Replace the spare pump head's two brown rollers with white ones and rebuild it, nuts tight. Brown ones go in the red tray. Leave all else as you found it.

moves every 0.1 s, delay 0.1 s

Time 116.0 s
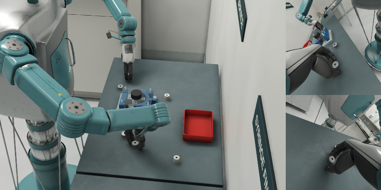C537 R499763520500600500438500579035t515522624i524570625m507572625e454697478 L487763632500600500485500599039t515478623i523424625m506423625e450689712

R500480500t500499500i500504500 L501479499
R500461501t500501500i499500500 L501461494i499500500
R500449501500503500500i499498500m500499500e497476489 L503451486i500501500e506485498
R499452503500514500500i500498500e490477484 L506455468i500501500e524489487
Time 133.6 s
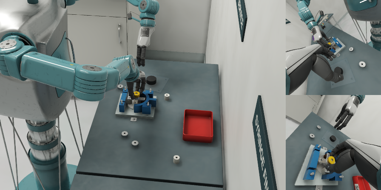C537 R498749576499600499556501583031t516524625i524570626m507570626e467675491 L504739626500600500511500599063t515492624i524414626m507414625e464687704

R501500501500548500500e508521517
R501499501500555499500
R501499501500557499500e515518540
R500500500500553500500
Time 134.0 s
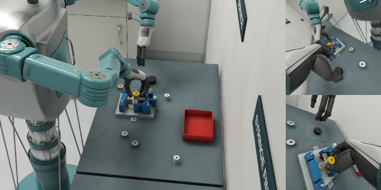C537 R498749577499600500595501531031t516524625i524570626m507570626e470684497 L504739626500600500511500599063t515492624i524414626m507414625e464687704

R500501500499545500500
R499501500499531500500e506509529
R500500500499515500500
R500500500
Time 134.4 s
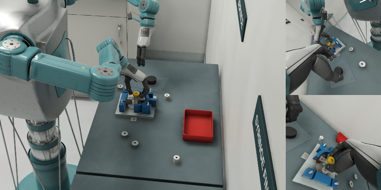C537 R498748577500600500595500468031t516524625i524570626m507570626e474690512 L504739626500600500511500599063t515492624i524414626m507414625e464687704

hold
hold
R500501500500499500500t500503500i500496500m500496500
R500500500500498500500t500509500i500490500m500490500
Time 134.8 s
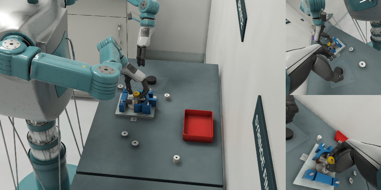C537 R498748577500600500593500464031t516524625i524569626m507570626e474690513 L504739626500600500511500599063t515492624i524414626m507414625e464687704

R500500500500497500500t500511500i500494500m500493500
R500500500500494500500t500501499i500498499m500498499
R500500500500483500500t500507497i499496498m500496497
R500500500500471500500t501513495i499492497m499493496
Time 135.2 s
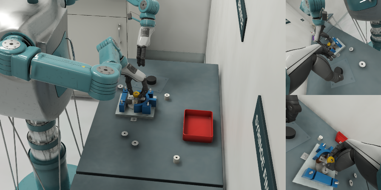C537 R498749577500600500596500472022t516528625i524565626m507565626e474689512 L504739626500600500511500599063t515492624i524414626m507414625e464687704

R500500500501458500500t501518495i499491498m499491497e491485464
R500499500501448500500t501517495 L500500500
R500499500500444500500e485480461
R500500500500445500500t500516495
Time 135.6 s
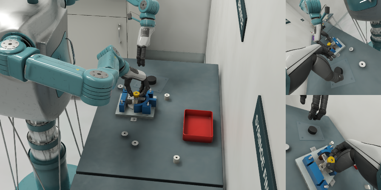C537 R498749577500600499593501536020t516529624i524563626m506564626e470684498 L504739626500600500511500599063t515492624i524414626m507414625e463687704

R500500500501454500500i498492497e493474485
R500500500501464501500
R500500500500469501500
R500499500500470500500
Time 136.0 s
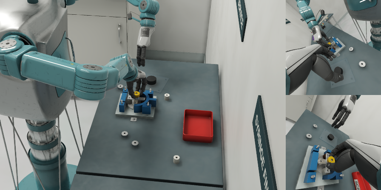C537 R498749576499600499554501584020t516529624i523564625m506564626e467674491 L504739626500600500511500599063t515492624i524414626m507414625e463686704

R501499500501472499500
R501500500501472499500e500521498
R501499500500472500500e499537497
R501499500500469500500e500542503
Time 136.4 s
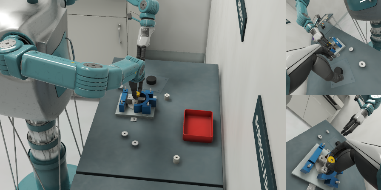C537 R498749576500600500516500599020t517529624i523564625m506563625e468673492 L504739626500600500511500599063t515492624i524414626m507414625e463686704

R501500500500459500500e505540516
R501500500500449500500
R501500500500443500500t498516496
R501500500500442500500
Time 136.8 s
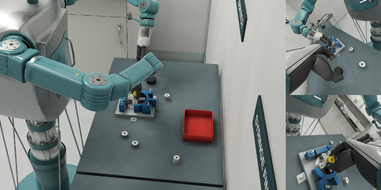C537 R498749576500600500455500589019t517529624i523564625m506563626e470689498 L504739626500600500511500599063t515492624i524414626m507414625e464687704

R500499500499442500500e514498559
R500500500499445500500t497515495i499490497
R500500500499452500500
R500500500499463500500
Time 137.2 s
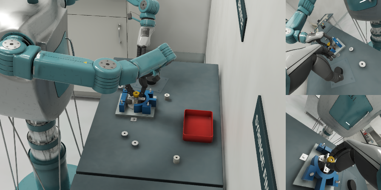C537 R499749577500600501404499529019t517530624i524564625m506564626e475689521 L504739626500600500511500599063t515492624i524414626m507414625e464687704

R500500500499479500500
R500499500499492500500
hold
hold
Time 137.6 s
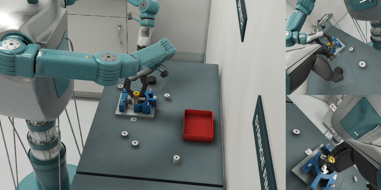C537 R499748577499600501400499503019t516530624i524564625m506564626e475689531 L504739626500600500511500599063t515492624i524414626m507414625e464687704

R500500500t498511497i499494498m500494497
R500500500499503500500t499503499i500498499m500498499
R500500500499515500500t500499500i500501500m500501500e500498487
R500500500499529500500t500499500i500501500m500501500
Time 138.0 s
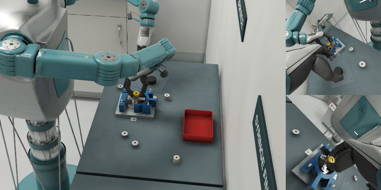C537 R499748577499600501400499507021t516529624i525565625m506565626e475689531 L504739626500600500511500599063t515492624i524414626m507414625e464687704

R500500500499543500500t500498500i500502500m500501500
R500500499500553500500t500498500i500502500m500502500e493504445
R500499499500557500500t500497500i499503500m500503500
R499499499500557500500
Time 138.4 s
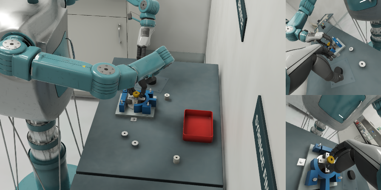C537 R499749577500600499425501567026t516526624i525568625m506567626e474690515 L504739626500600500511500599063t515492624i524414626m507414625e463687704

R499500499500554500500t500499500m500502500e483494452
R499500499500551500500e486481462
R499499500501545500500
R499500501501538500500t500499500e494477484
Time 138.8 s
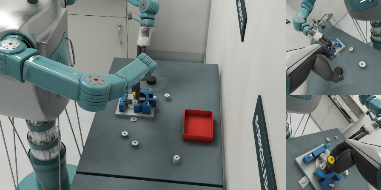C537 R499748576500600498493502600030t515525624i524570625m506569626e468686495 L504739626500600500511500599063t515492624i524414626m507414625e463686704

R499500501501533500500m501500499e498474493
R499500500501532500500
R499500500501532501500
R499500500501533501500
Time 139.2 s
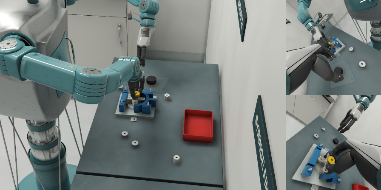C537 R498749576500600499541501591030t515524624i524570625m507569625e467676490 L504739626500600500511500599063t515492624i524414626m507414625e464687704

R501499500500534500500
R501500501500541500500e504518509
R501500501500551500500
R501500501500556499500e514519533
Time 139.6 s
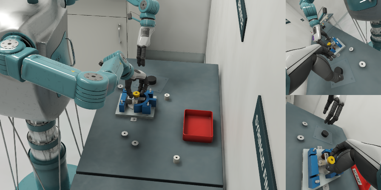C537 R498749576499600500583501555030t515524624i524570625m507569625e467681491 L504739626500600500511500599063t515492624i524414626m507414625e463687704

R501500501500557499500
R501500501500552500500e513516544
R500500500499543500500
R499500500499527500500
